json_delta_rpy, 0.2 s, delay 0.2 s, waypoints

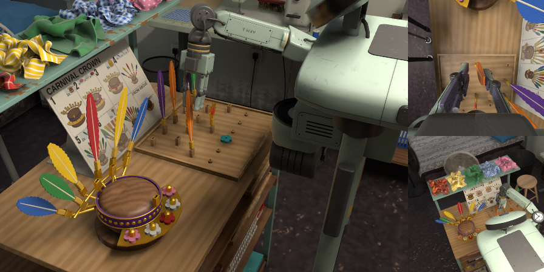R 583 -165 201, 0 26 -97, 100 0 0, 30. Base. Camera 54 896 874, 35 -76 -56, -91 -42 1

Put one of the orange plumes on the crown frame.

{"arm": {"position": {"x": -0.2, "y": -0.1, "z": 0.1}, "grip": 0.01}, "base": {"forward": -0.3, "left": 0.2, "turn_left": 0.0}}
